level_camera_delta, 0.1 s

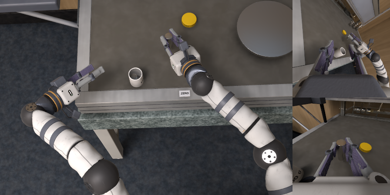R 10 1158 628, -41 34 84, 90 0 44, 22. L -221 1105 490, 65 33 69, 63 -73 -25, 44. Camera 1247, -5 94 34, 100 6 0

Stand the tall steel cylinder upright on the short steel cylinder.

R456471458500481500478 L500500500500500500500
